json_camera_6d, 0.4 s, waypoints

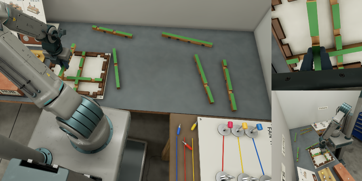R -344 -119 1003, 2 46 89, 98 17 -11, 14. Base. Camera 1762, -2 -46 -89
{"arm": {"position": [-0.344, -0.119, 1.003], "rotation": [0.202, -0.872, 0.446, 0.979, 0.170, -0.112], "gripper": 0.014}, "base": [0.000, 0.000, 0.000]}

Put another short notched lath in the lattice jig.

{"arm": {"position": [-0.396, -0.108, 1.017], "rotation": [0.084, -0.883, 0.462, 0.996, 0.066, -0.055], "gripper": 0.000}, "base": [0.000, 0.000, 0.000]}
